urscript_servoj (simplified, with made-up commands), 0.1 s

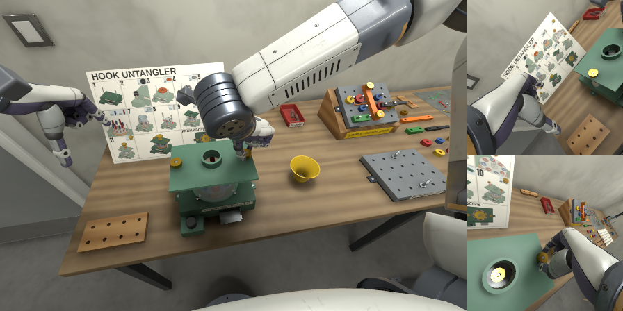R joints 130 19 -120 124 91 -87 141, 441 -105 172, 0 0 -100, 70 -72 0, 11, tips 12 28 124, 15 63 125, 7 45 63, -10 42 56, -22 42 51. L joints 103 68 -73 129 87 -81 41, 447 219 268, 0 0 -100, -93 36 0, 70, tips 15 12 123, 15 -102 125, 6 -44 74, -10 -40 66, -22 -39 60. Torso joints 665. Base. Head -10 49. Camera 127 -14 524, 65 -12 -75, -18 -98 0
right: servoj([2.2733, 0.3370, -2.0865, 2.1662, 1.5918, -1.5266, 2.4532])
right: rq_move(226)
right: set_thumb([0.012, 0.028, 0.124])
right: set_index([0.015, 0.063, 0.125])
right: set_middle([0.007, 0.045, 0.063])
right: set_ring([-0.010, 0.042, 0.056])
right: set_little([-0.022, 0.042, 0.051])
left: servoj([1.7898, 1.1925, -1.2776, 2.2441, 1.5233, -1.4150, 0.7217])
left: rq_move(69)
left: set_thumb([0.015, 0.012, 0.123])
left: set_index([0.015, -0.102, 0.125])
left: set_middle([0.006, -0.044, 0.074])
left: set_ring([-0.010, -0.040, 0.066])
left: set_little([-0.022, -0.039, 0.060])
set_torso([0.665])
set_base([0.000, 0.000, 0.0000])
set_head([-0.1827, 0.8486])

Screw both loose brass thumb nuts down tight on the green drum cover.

right: servoj([2.2745, 0.3355, -2.0849, 2.1628, 1.5982, -1.5306, 2.4566])
right: rq_move(255)
right: set_thumb([0.019, 0.037, 0.121])
right: set_index([0.016, 0.056, 0.123])
right: set_middle([0.007, 0.045, 0.062])
right: set_ring([-0.010, 0.043, 0.056])
right: set_little([-0.021, 0.041, 0.052])
left: rq_move(67)
left: set_thumb([0.015, 0.011, 0.123])
left: set_index([0.015, -0.106, 0.123])
left: set_little([-0.021, -0.039, 0.060])
set_base([0.000, 0.000, -0.0004])
set_head([-0.1847, 0.8486])
